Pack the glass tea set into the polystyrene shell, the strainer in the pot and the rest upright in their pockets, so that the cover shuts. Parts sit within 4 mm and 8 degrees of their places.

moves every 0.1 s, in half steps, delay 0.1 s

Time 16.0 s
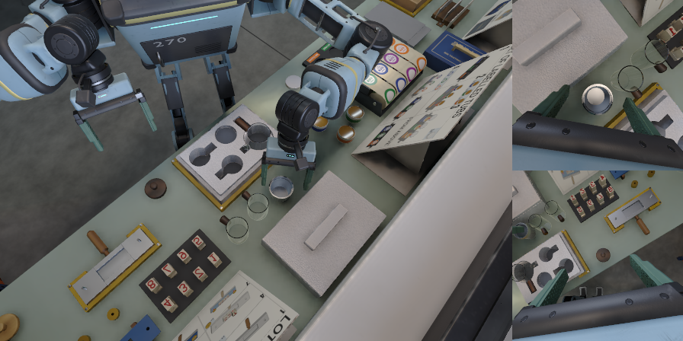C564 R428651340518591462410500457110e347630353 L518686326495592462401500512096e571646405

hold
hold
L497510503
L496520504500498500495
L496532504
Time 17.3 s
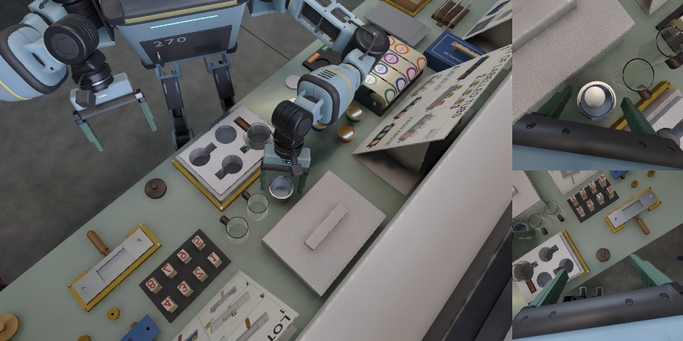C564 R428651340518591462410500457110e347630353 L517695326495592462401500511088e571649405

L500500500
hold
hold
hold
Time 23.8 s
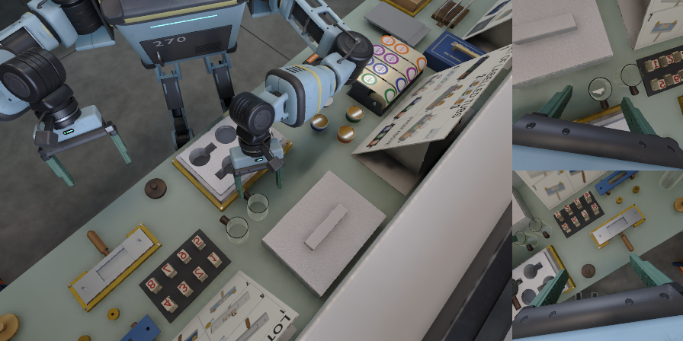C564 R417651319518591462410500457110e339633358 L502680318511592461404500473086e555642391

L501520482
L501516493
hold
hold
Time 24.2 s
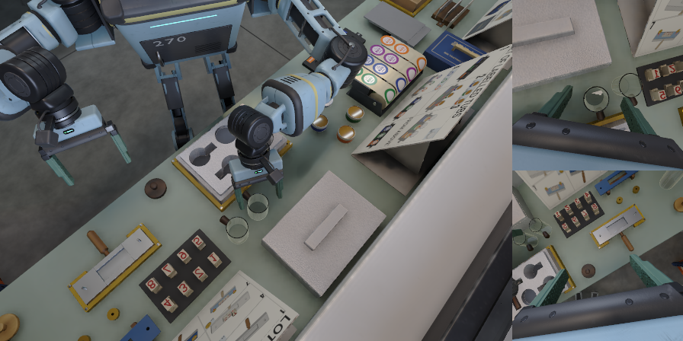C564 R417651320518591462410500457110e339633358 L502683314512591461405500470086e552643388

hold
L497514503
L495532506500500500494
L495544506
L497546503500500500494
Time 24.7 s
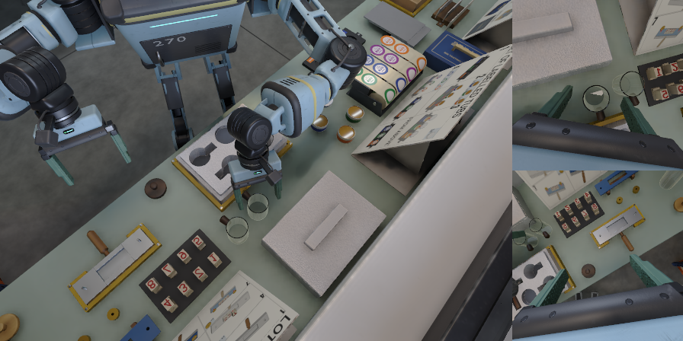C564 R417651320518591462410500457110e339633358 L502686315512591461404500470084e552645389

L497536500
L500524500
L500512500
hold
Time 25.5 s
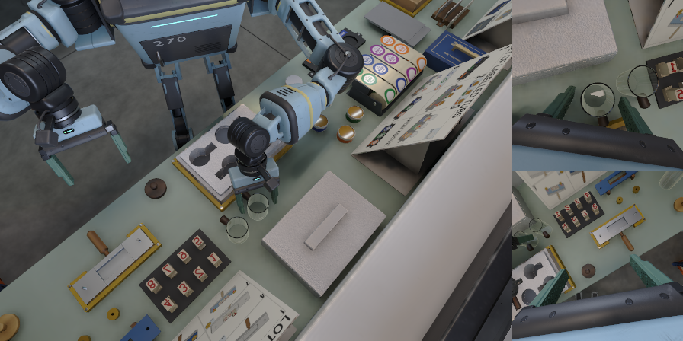C564 R417651320518591462410500457110e339633358 L501694315512591461404500470077e552649389

hold
hold
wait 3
L500490500
L500478500
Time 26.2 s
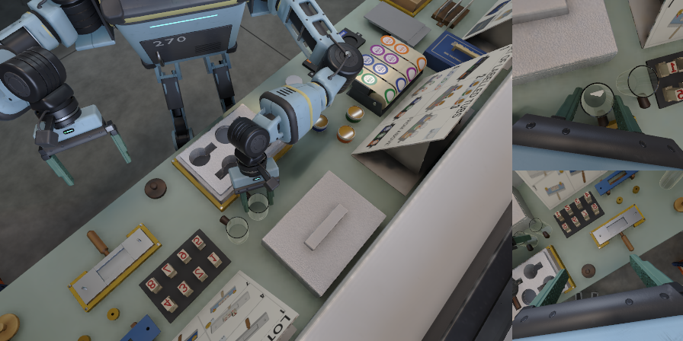C564 R417651320518591462410500457110e339633358 L501694315512591461404500470055e552649389

L500456500
L500438500
L496424502500502500500
L492424506500508500500
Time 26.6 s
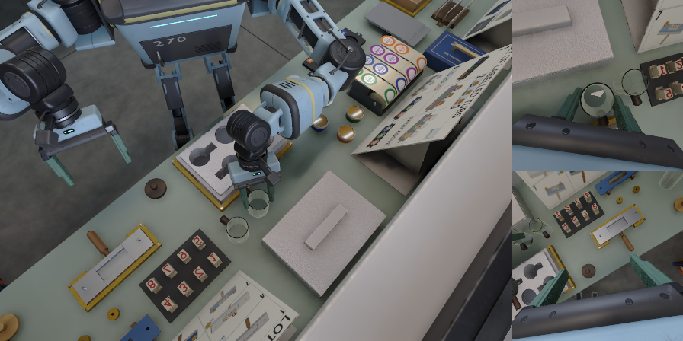C564 R417651320518591462410500457110e339633358 L501686315512591461405499470055e552645389

L482438514500520500500
L470456524500532500500
L456476533500546500500
L447490541500556500500
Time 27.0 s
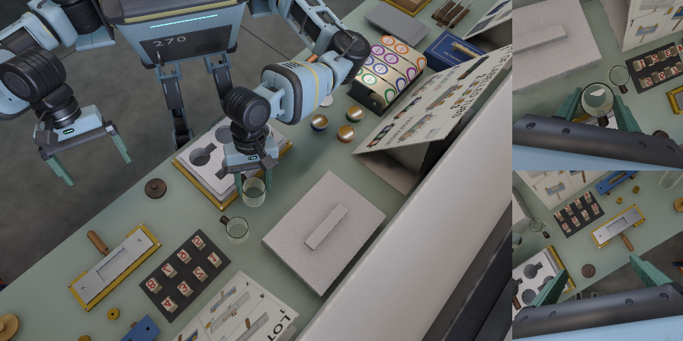C564 R417651320518591462410500457110e339633358 L497672318506591459401500484055e553639389

L441500546500560500500e512504508
L440500548500562500500e510504507
L441500549500562500500e509502505
L441500549500562500500
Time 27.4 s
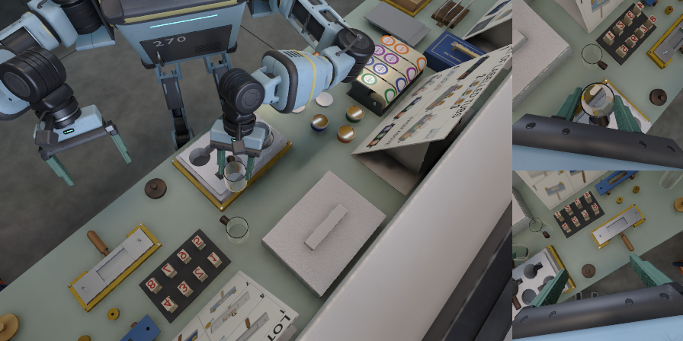C564 R417651320518591462410500457110e339633358 L485671328488591461404500529055e555639390

L441498549499562501500
L441498549500564503500
L443500551501564501500
L446500550500560500500
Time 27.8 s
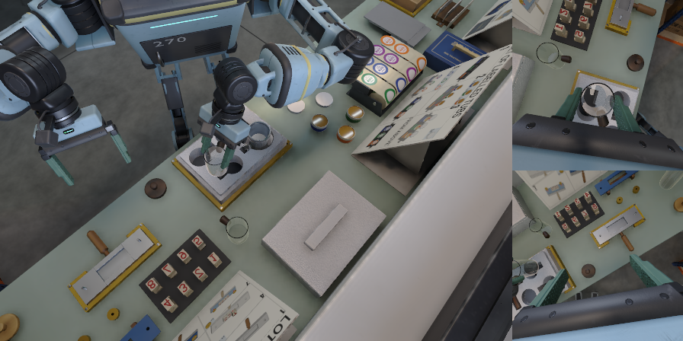C564 R417651320518591462410500457110e339633358 L472671339471591470428500570055e555641390

L451500547500554500500
L458502540500548500500
L470512527500534500500
L482522516500520500500
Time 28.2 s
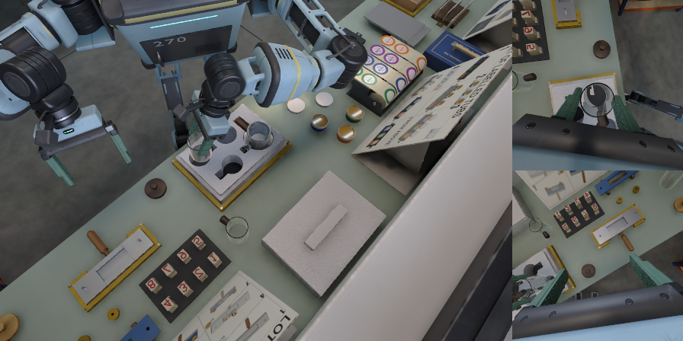C564 R417651320518591462410500457110e339633358 L462672349462591485463500593055e551643388

L493530507
L499528501500502500500
L501516499
hold
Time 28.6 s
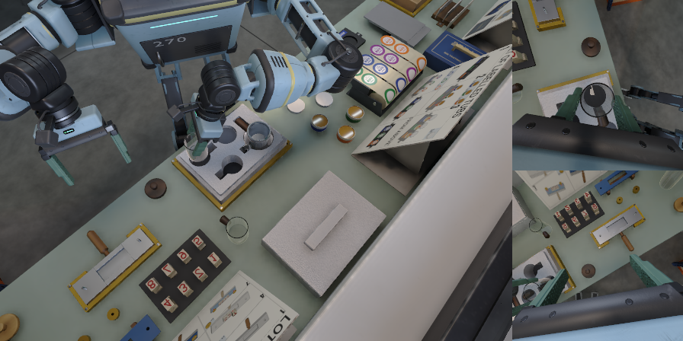C564 R417651320518591462410500457110e339633358 L459677351461591489472500596055e550646388

L500500500
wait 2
L501502501
L501504501
L501506499
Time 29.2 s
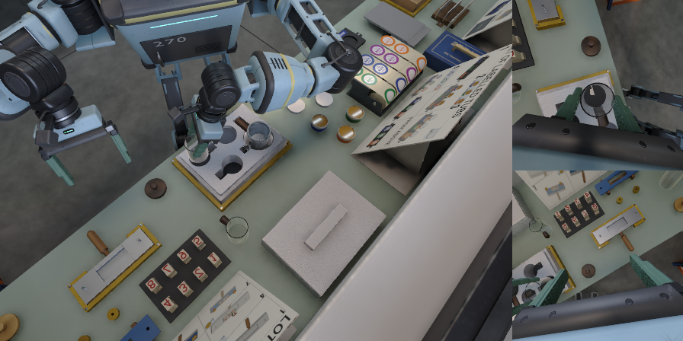C564 R417651320518591462410500457110e339633358 L459678351461591489472500596055e550647388

L501510499500498500500
L500516500
L500518500
L500520500
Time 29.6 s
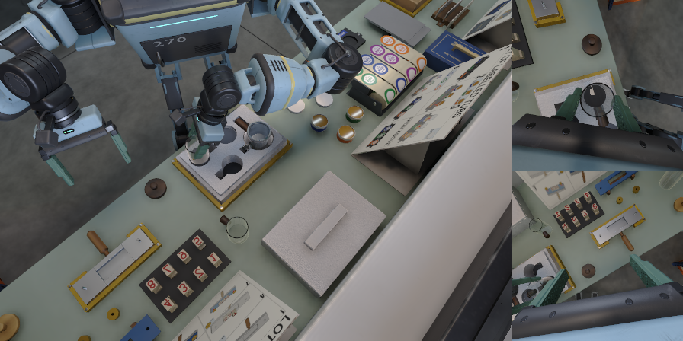C564 R417651320518591462410500457110e339633358 L459680351461591488471500596055e550648388

L501522501
L501524501
L500524500
L500522500
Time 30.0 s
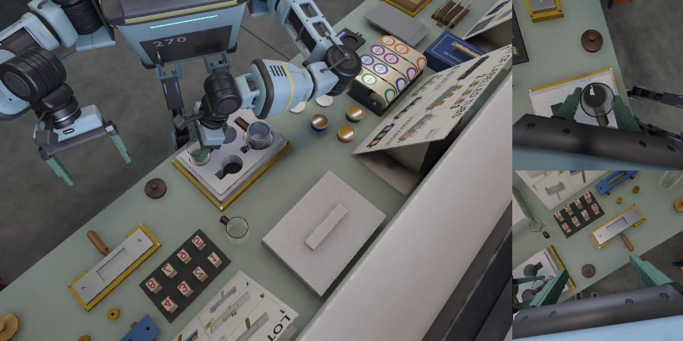C564 R417651320518591462410500457110e339633358 L460685351461591488471500596055e551651389

L500522500
L500522500
L500520500
L500514500
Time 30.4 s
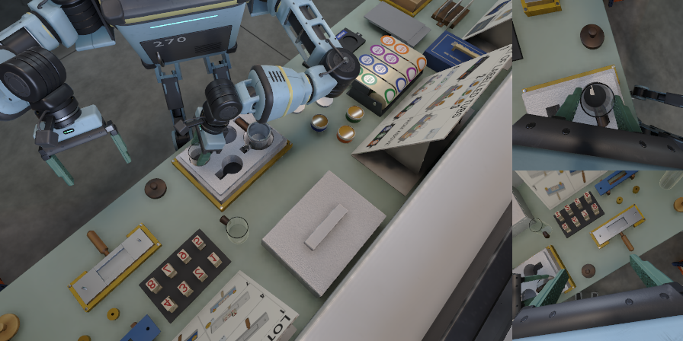C564 R417651320518591462410500457110e339633358 L460690351461591488471500596055e551654390

L500508500
hold
hold
L500502500500500500515
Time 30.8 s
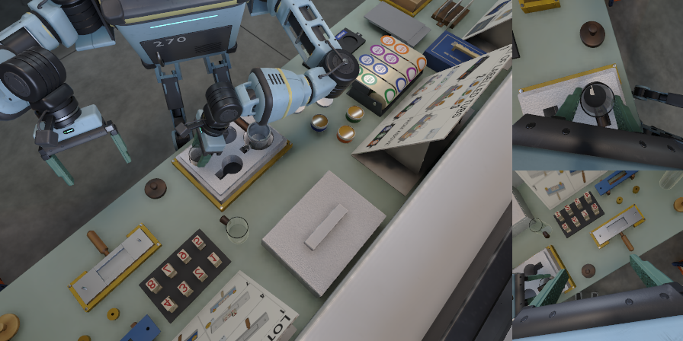C564 R417651320518591462410500457110e339633358 L459692351461591488471500596055e551655390

hold
hold
hold
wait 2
R511504497500502500500 L500482500
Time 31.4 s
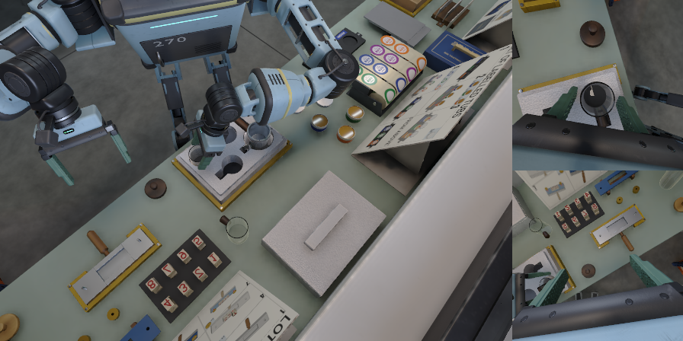C564 R417651320518591462410500457110e339633358 L459693351461591488471500596070e551655390

R524510492500504500496 L506464500
R543518488500504500500 L521458498500494500500
R563526482500506500497 L541464494500486500500
R584532477500510500500 L569472487500476500500
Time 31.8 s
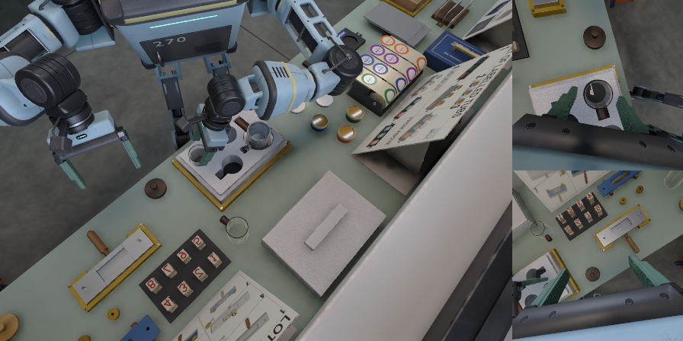C564 R424653317517591461409500459103e344634355 L462685351461591487468500595070e552652390

R595538473500512500496e588506461 L593478485500468500500e563480544
R602540472499512501500e595506465 L608478483499464501500
R602540472497510500496e596508472 L615476484499462501500
R599540472499510499500 L618478484500462500500
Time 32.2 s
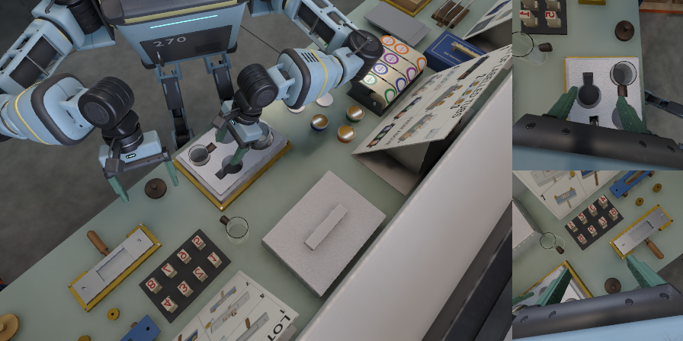C564 R445662311513591460406500467095e363636346 L483680347465591477446500584070e565648399

R599540472499512499496 L617474482500462500500
R601542470500512500500 L617478482500462500500
R601540470500512500497 L620476482500460500500
R596536472499510499500 L618476484500460500500
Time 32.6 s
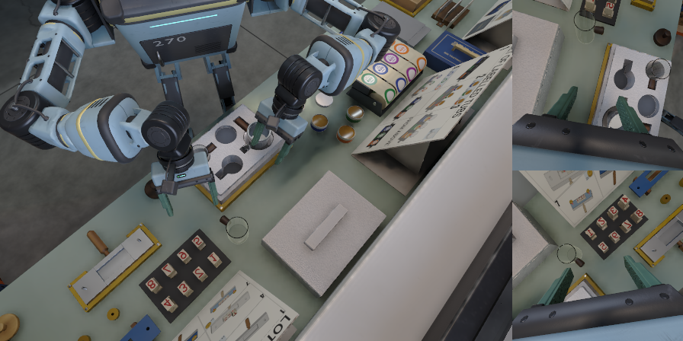C564 R467671305510591459403500476088e385638343 L509675343473591468424500565070e577645412

R589536474497510500500 L615476484500462500500
R571532479499508499500 L606480486500466500500
R553530484499506499500 L590482488500470500500e518480533
R529528489 L562488492501478499500e512484522
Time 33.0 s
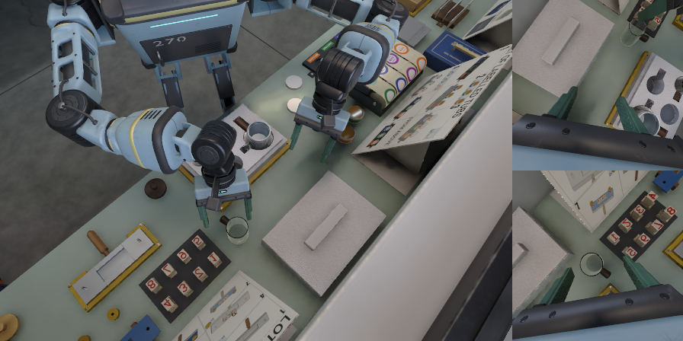C564 R485678300507591459402500482088e406640345 L534670340482591462409499541070e583642423

R513524495 L537492496500488497500
R503514497 L517496496
L504498498500498500500
hold
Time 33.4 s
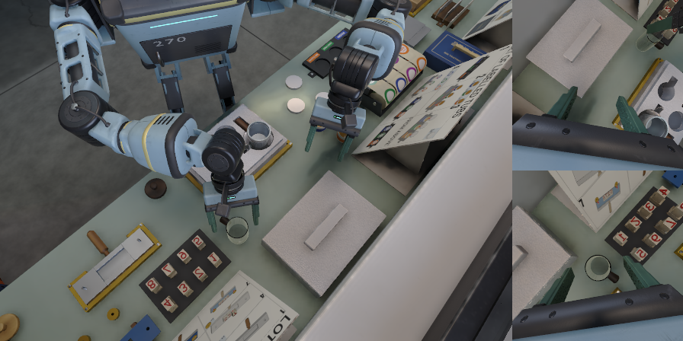C564 R488683298507590458401500483088e411642346 L541668339486591460406500534070e585640426

hold
R500506500500502500497
R501512501500502500494
R501524501500500500500
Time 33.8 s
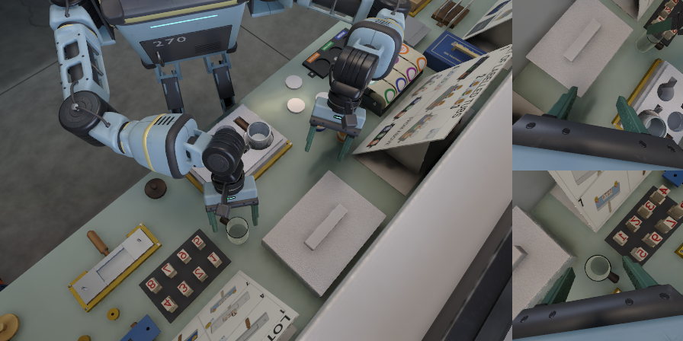C564 R488683299507590458401500484082e411642346 L541668339486591460406500533070e585640426

R503532500500498500497
R503536500
R503534500
R503528500
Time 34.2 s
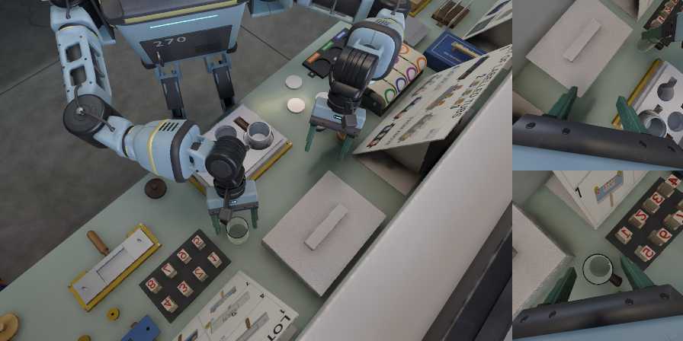C564 R488690299507590458401500483079e412646347 L541668339486591460406500533070e585640426

R501516501
R501508501
R500502500
hold
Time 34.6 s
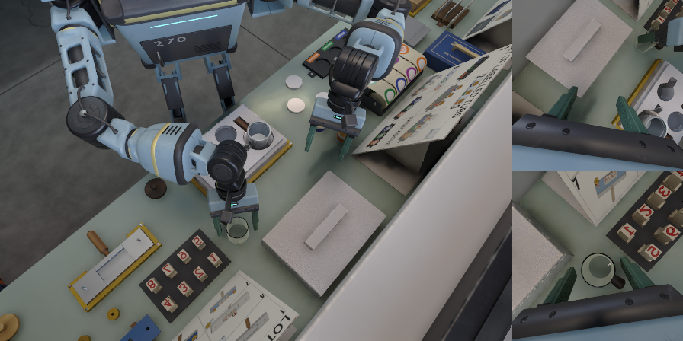C564 R489694299507590458401500483079e412648347 L541668339486591460406500533070e585640426

R500500500500500500470
hold
R500500500
hold
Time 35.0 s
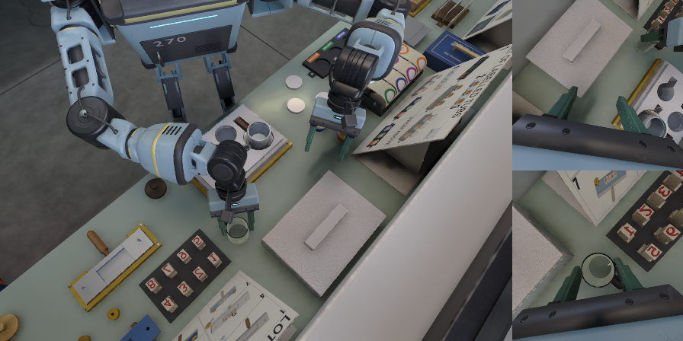C564 R489694299507590458401500483056e412648347 L541668339486591460406500533070e585640426

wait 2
R500492500500500500493
R500480500500500500504
R500460500
R500444500
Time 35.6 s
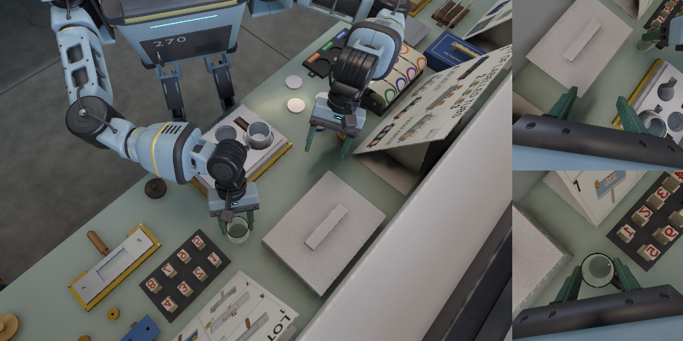C564 R489692299507590458401500483055e412647347 L541668339486591460406500533070e585640426

R501430501
R500426506500496500500
R499436516500484500500
R497452527500474500500
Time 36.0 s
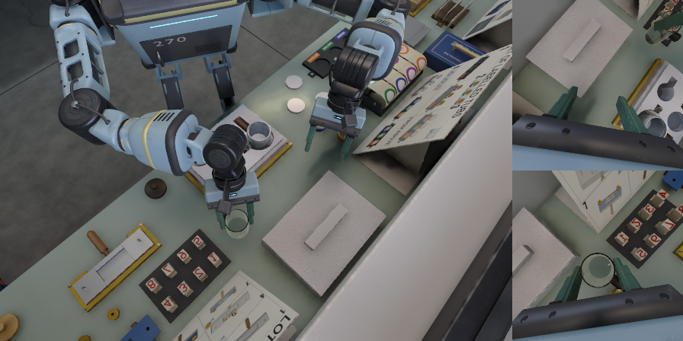C564 R489678299508590458402500482055e412640346 L541668339486591460406500533070e585640426

R496472543500460500500
R497486554500450500500
R497496562503444500500
R496500567503442500500
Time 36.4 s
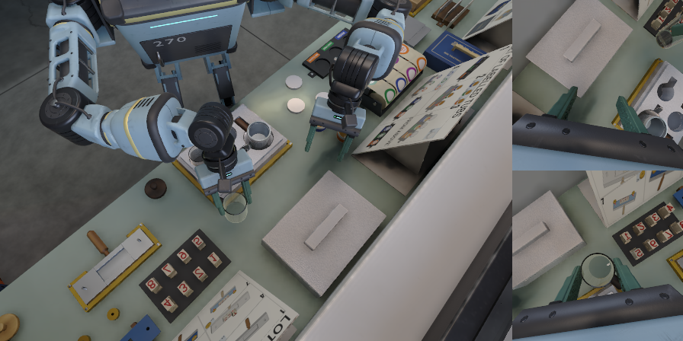C564 R488670308519590461411499455055e404638344 L541668339486591460406500533070e585640426

R494502565501440499500
R494502565501440499500
R493500567501442501500
R494500568501442501500
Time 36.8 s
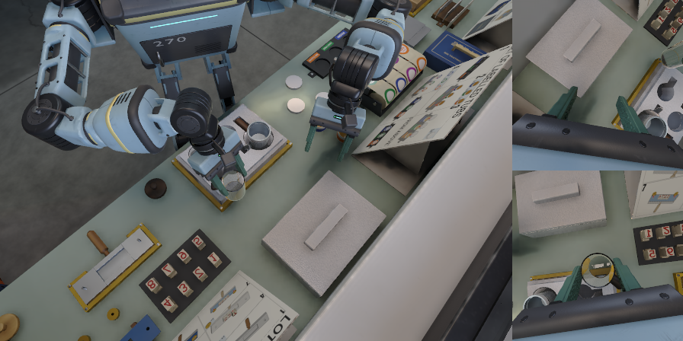C564 R487670323534590474439500420055e394641343 L541668339486591460406500533070e585640426

R494500568501440499500
R493500567501442499500
R493498558500450500500
R494502548500458500500
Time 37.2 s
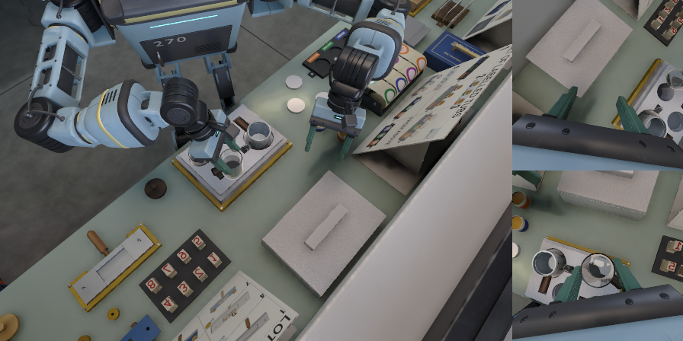C564 R486671338542590491480500402055e389644343 L541668339486591460406500533070e585640426

R494514533501472501500
R497526519501484501500
R499530507500492500500
R500526503
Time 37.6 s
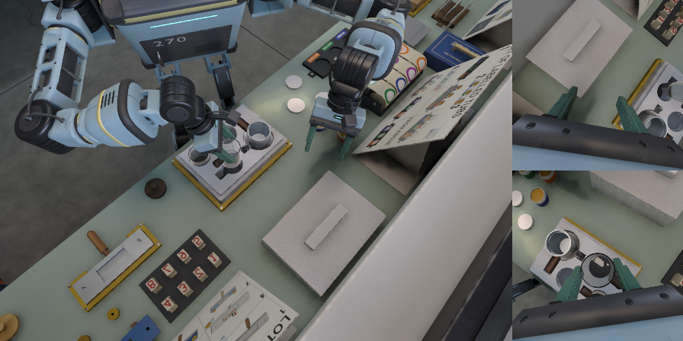C564 R485673345542591501503500400055e387646343 L541668339486591460406500533070e585640426

R500514500
hold
hold
R500502500
R500504500
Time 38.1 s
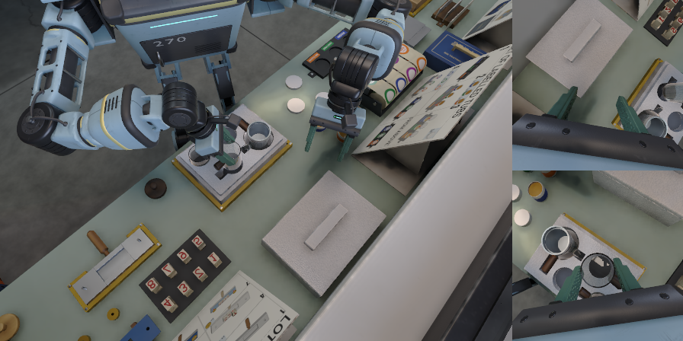C564 R485677346543590501504499400055e387648344 L541668339486591460406500533070e585640426

R501506499
R501508499499500499500
R501514499
R500518500
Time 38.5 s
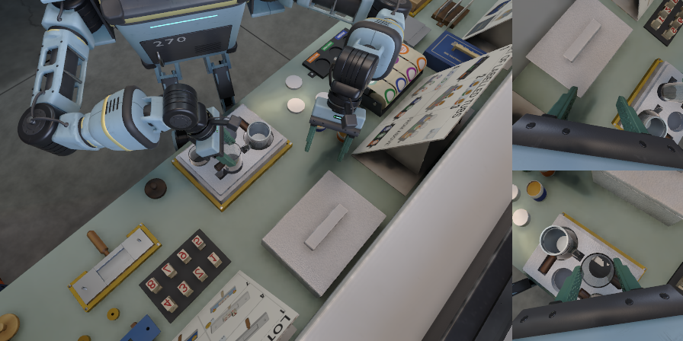C564 R485678345543590501504499400055e387649344 L541668339486591460406500533070e585640426

R500520500
R500522500e494502500
R500522500e494502500
R500522500e496508502
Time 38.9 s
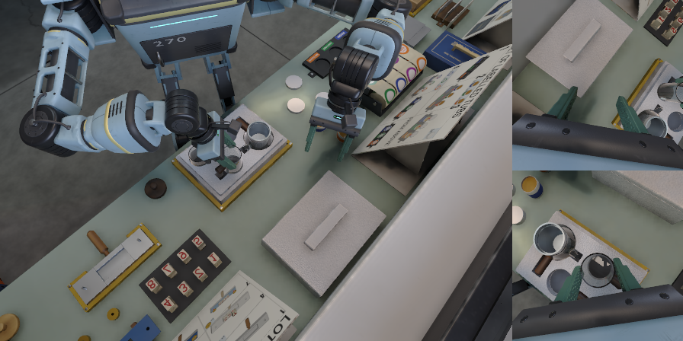C564 R485683345543590501504499400055e386651344 L541668339486591460406500533070e585640426

R500522500e497514503
R499524501
R499522501
R500520500
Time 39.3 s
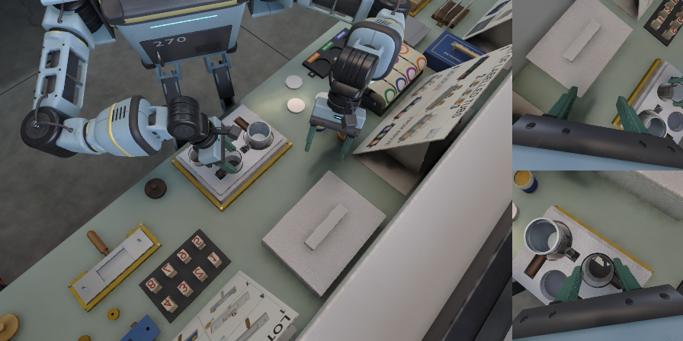C564 R485688345543590501504499400055e385653345 L541668339486591460406500533070e585640426

R500514500
R500508500
hold
R500502500
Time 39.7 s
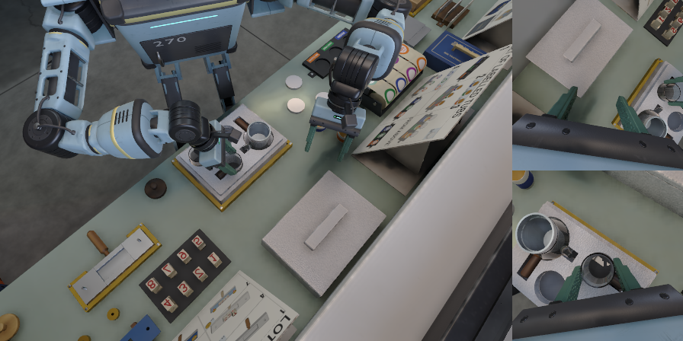C564 R485691345543590501504499400055e385655345 L541668339486591460406500533070e585640426

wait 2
R500502500500498500515
hold
R500502500500500500500
hold
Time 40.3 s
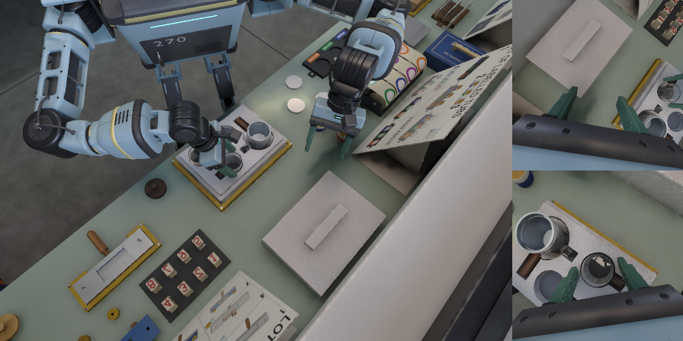C564 R485691345543590501505499400070e385655345 L541668339486591460406500533070e585640426

hold
hold
R500478500
R499458499500502500497
R483456495500508500500
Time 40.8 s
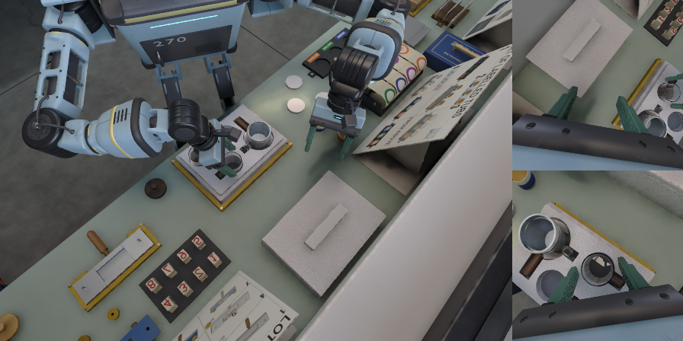C564 R485688345543590500504499400070e385654345 L541668339486591460406500533070e585640426

R463466490501518501495
R434480480503532503500
R408492476502542504495
R388498471502550504500
